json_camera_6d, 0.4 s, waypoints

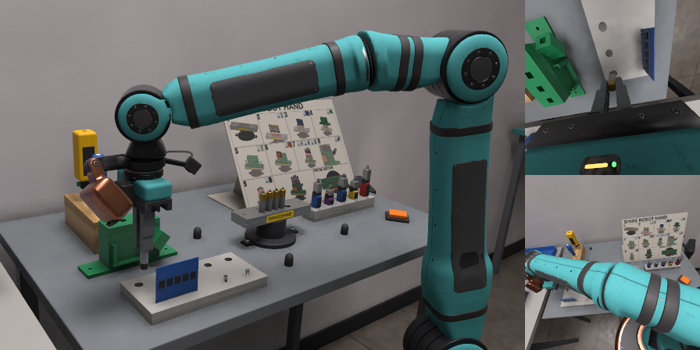R -205 115 869, -7 96 29, 63 26 -73, 13. Camera 474, 7 -96 -29
{"arm": {"position": [-0.205, 0.115, 0.869], "rotation": [0.775, -0.129, 0.619, 0.628, 0.263, -0.732], "gripper": 0.013}}

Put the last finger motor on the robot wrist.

{"arm": {"position": [-0.104, 0.028, 0.957], "rotation": [0.775, -0.128, 0.619, 0.628, 0.265, -0.732], "gripper": 0.000}}
